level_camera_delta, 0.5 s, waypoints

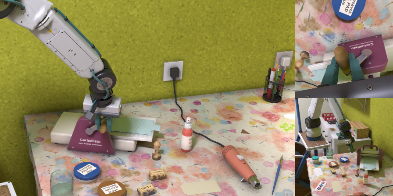R -102 806 1370, 4 95 30, -99 0 13, 23. Camera 945, 2 45 89, 100 -5 0

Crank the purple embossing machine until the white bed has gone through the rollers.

R501598499500500500515
